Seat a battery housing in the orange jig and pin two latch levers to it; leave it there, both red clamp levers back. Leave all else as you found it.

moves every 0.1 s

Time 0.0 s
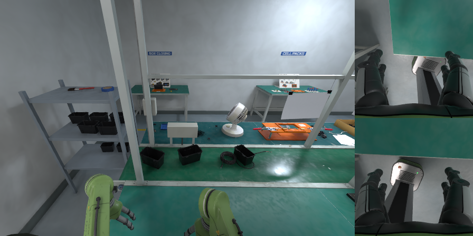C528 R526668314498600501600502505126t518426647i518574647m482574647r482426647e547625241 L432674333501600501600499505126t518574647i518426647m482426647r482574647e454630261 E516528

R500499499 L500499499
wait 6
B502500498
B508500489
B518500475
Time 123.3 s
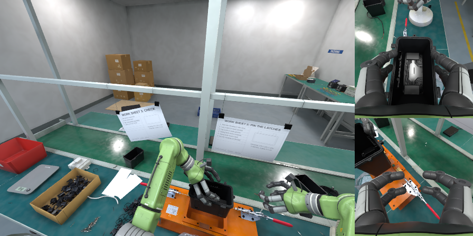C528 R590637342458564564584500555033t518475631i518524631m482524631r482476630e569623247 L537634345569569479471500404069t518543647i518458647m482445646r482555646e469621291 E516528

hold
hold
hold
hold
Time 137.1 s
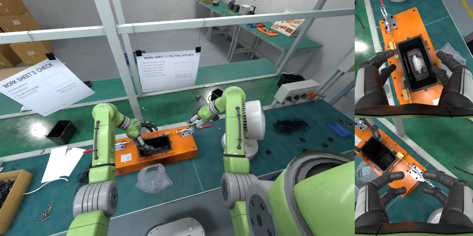C549 R521638366453584527555504583033t518475631i518524631m482524631r482476630e546614278 L466653350560580501484513402085t518554647i518454646m482453646r482549647e442618274 E486549

R498508486491506487500 L497494499509529515500t500492500i500513487m500513488r500489491
R498508486491506487500 L497494499509529515500t500491499i500512488m500513487r500487485
R498508486491505487500e496496502 L497494499509529514500t500491495i500511492m500511491r500489488e510483510
R497508487490505488500e496500503 L496495499509529514500t500491491i500508496m500509495r500489493e511483506
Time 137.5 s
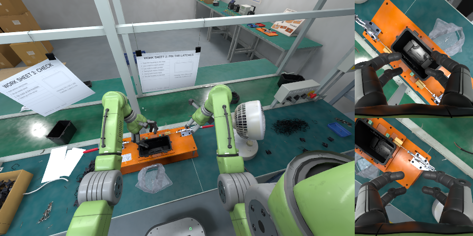C549 R520643361473595518563503578033t518475631i518524631m482524631r482476630e543612277 L464652350539592491441518421057t518543645i518470632m482470632r482532633e445612280 E486549

R497508487491506488500e491508512 L496495499510529515500t500490488i500502499m500502499r500497498e512486501
R498509487491506487500e491506511 L496496499510529515500t500489489i500503499m500503499r500496499e512493499
R498507489492505489500e492497508 L496496499509528515500t500491494r500497500
R498506490493504491500e493494506 L496495499509527514500t500493497r500497500
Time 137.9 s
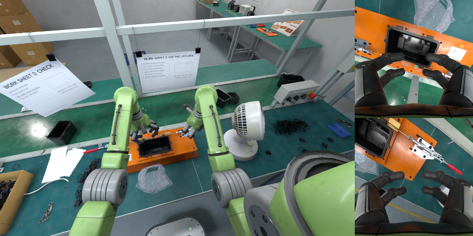C549 R520648355491599507570501572033t518475631i518524631m482524631r482476630e539613280 L462650350514599494411510456039t518529632i518475631m482474631r482526631e450610279 E486549

R498505491494503492500 L497496498507523512500t500501502i500506498m500507498r500494498
R498503493495503494500 L498497498505517509500t500497499i500501500m500501500r500499500
R499501496 L499498498503509504500i500499501
R500501498
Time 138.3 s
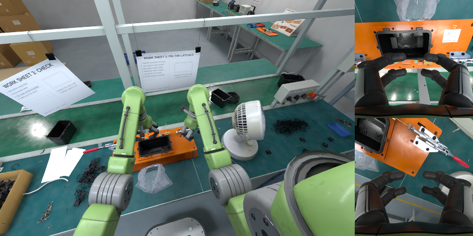C549 R519648353500600500573500569033t518475631i518524631m482524631r482476630e538610282 L460649350501600500402500481032t518525631i518477630m482477630r482523630e453613278 E486549

Lt500499500
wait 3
L499499499
hold
L499500498
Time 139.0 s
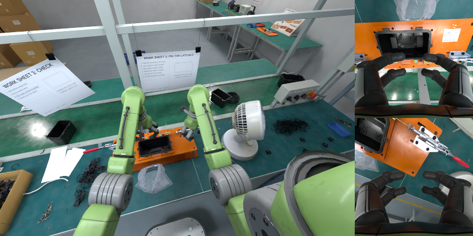C549 R519649353500600500573500569033t518475631i518524631m482524631r482476630e538610281 L460648350501600500402501481033t518524631i518476631m482476630r482524631e453613278 E486549

hold
hold
L500499499
B498499500
B492495499
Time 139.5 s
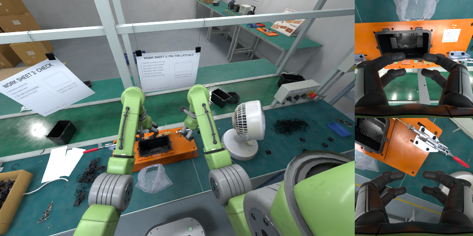C549 R520649353500600500573500569033t518475631i518524631m482524631r482476630e538610281 L460649349501600500402501481033t518524631i518476631m482476630r482524631e453613277 E486549

B483488497
B473481496
B464476495
B456471493
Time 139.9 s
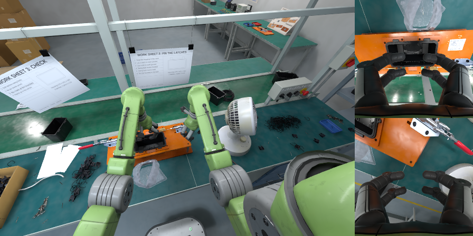C549 R520649352500600500573500569033t518475631i518524631m482524631r482476630e539610279 L461649348501600500402501481033t518524631i518476631m482476630r482524631e455613275 E486549

B450468492
B447465492
B446464492
B446464492
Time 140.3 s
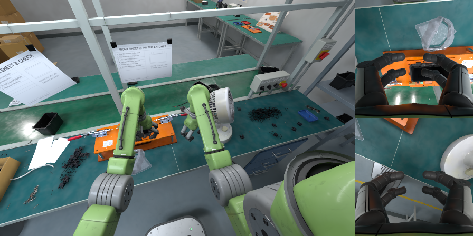C549 R520648353500600500573500569033t518475631i518524631m482524631r482476630e538610282 L460649350501600500402501481033t518524631i518476631m482476630r482524631e453613277 E486549

B447466492
B451468493
R499499499500500499500 B456471493
B464475494
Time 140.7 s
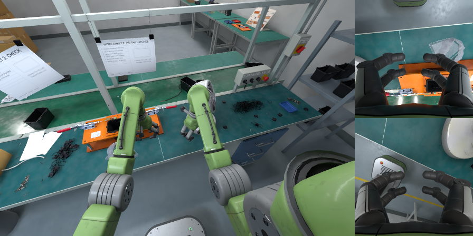C549 R519648353500600500573500569033t518475631i518524631m482524631r482476630e537610283 L460648350500600500402500481033t518524631i518476631m482476630r482524631e452613278 E486549

L497501501500500500500 B472481496
B481487497
L497501501 B490494498
R497500500 B497495499
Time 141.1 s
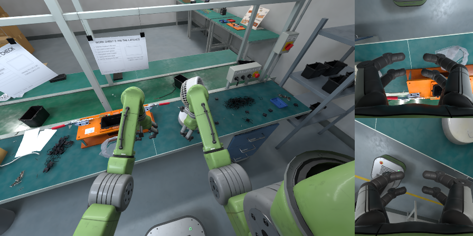C549 R519648353500600500573500569033t518475631i518524631m482524631r482476630e536610283 L459648350500600500402500481033t518524631i518476631m482476630r482524631e452613279 E486549

B500490498
B500480496
B498471494
B497461492
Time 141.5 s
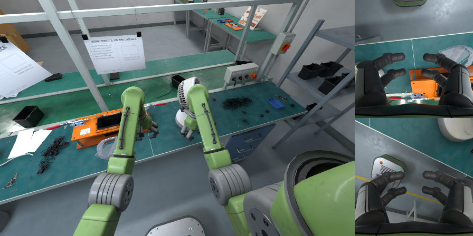C549 R521648353501600500573499569033t518475631i518524631m482524631r482476630e540610281 L461649350501600500402501481033t518524631i518476631m482476630r482524631e456613277 E486549

B497454491
B496448490
B496444488
B496441487
